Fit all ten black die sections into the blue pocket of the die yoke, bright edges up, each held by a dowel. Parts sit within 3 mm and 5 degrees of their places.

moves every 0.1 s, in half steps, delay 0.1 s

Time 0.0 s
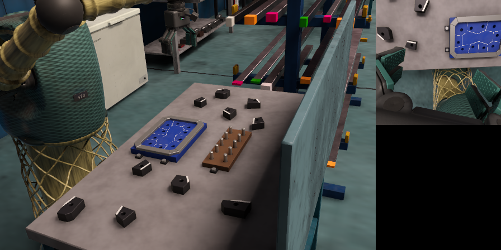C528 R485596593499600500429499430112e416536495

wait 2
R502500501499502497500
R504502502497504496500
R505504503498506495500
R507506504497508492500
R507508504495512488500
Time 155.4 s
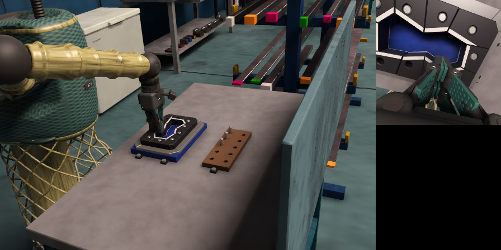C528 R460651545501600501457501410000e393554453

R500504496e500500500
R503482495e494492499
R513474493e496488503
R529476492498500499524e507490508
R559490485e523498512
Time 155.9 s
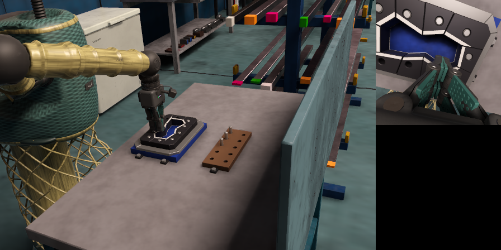C528 R462648544502600500456500410000e392552453

R587498475e536504517
R604502468501500503500e545508518
R612500466e551508524
R616500467e554510526
R618500467e555510528
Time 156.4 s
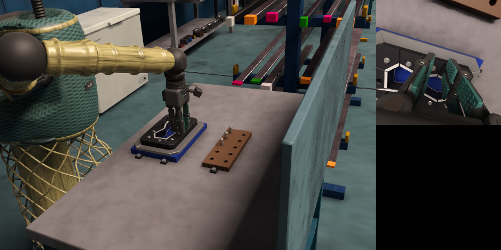C528 R485646536500600500456500410024e402553457

R616502467e558512532
R609502468e556516531
R590506474500500500500e547518526
R566516480e536518521
R537526490e523516512
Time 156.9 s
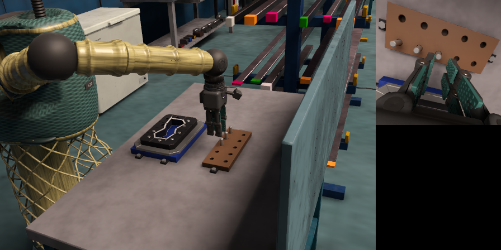C528 R515647528499600500456500410024e417557465

R513532496e513518502
R503526499e505512498
R500516500
R499506502
hold
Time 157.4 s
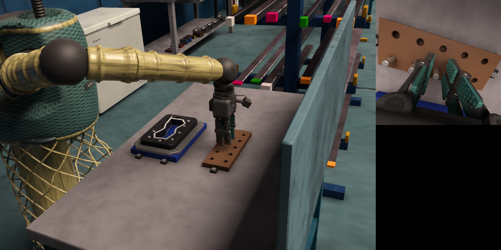C528 R520653526499600500456500410024e421561467

hold
hold
R499500502500500500476
hold
hold
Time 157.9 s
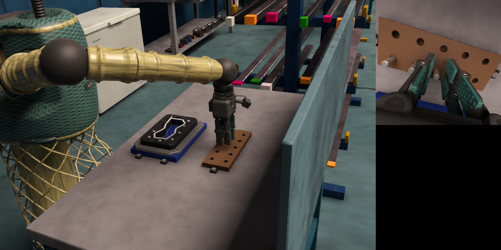C528 R520654526500600500456500410016e421561467

R502500501
hold
R500492500
R499480502
R495460504
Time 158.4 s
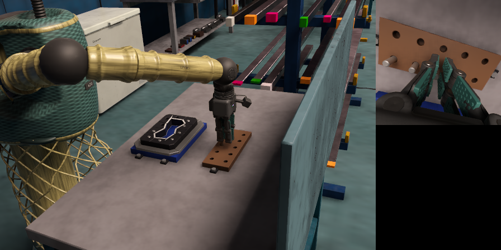C528 R520652526500600500456500410010e421561467

R486444509e481474497
R465440520e472470493
R442448533500500500500e467468490
R420466546e461472484
R404486556e462480483
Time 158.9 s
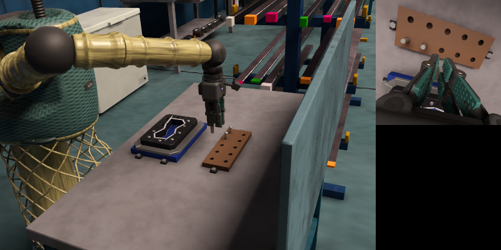C528 R511639532501600500456500410010e415553466

R395496560e465484484
R395498560e468482488
R395500560e472482493
R397500560e476484494
R410504553e484488496
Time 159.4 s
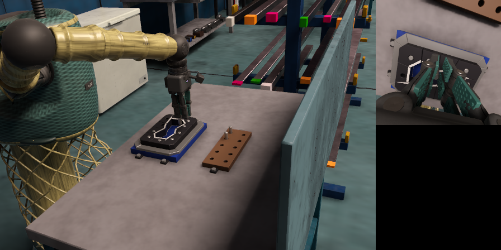C528 R482638548501600499456500410010e405548462

R428508544e492490498
R454510528e497496501
R477510513e502502501
R493508505
hold
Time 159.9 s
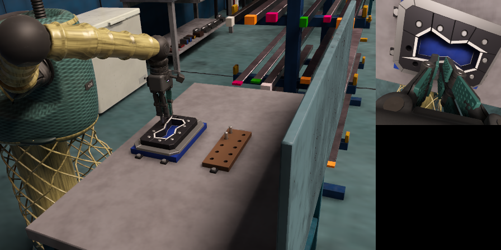C528 R468640556500600500456500410010e403545462

hold
hold
R499504502
R499510502
R499514502
R499516502
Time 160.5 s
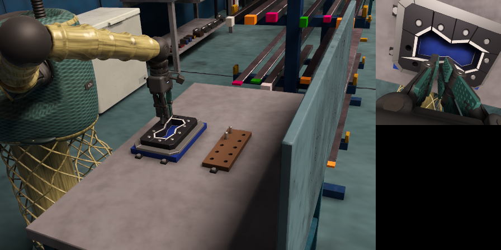C528 R468641556500600500456500410010e403546462

R500520500
R500524500
R500530500
R499534502e512518499
R499532502e512518499
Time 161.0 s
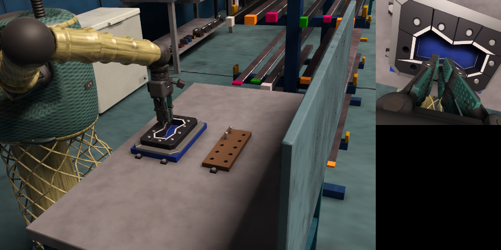C528 R468646556500600500456500410010e405547462

R499524502500500500510e508512497
R500514500500500500508
R502502501
R500476500499500497500
R500464500498500495500
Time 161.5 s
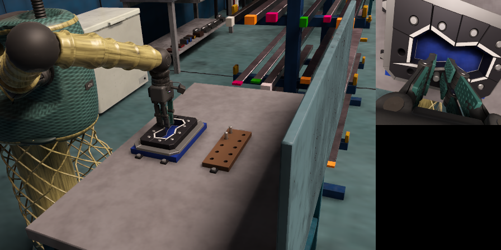C528 R468650556499600500456500410019e407549462

R500474500
hold
R502500501
R502500501500500500481
R499498502
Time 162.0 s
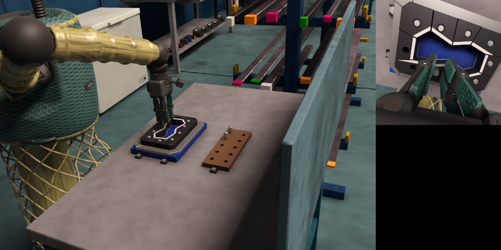C528 R468645556502600499456500410019e404546462

hold
hold
R500502500
R500508500
R500516500e507512499
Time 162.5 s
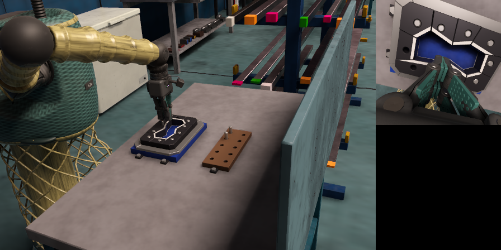C528 R468645556502600499456500410000e404546462

R500522500e508516497
R500524500
R499530497
R499534497
R500540496
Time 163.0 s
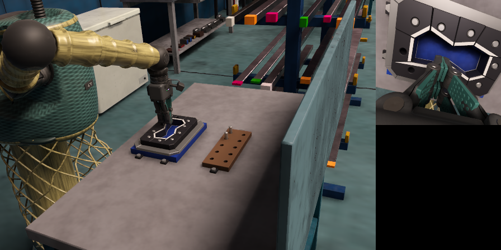C528 R468648556502600499457500410000e405548462

R498548495
R498544495
R498546495
R500546496e517520502
R500546496
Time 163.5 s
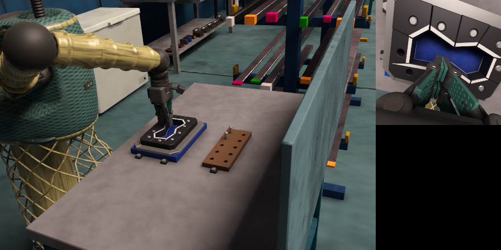C528 R468651556501600501456501410000e406549462

R498548495
hold
hold
R498536495
R498524495
R500500496
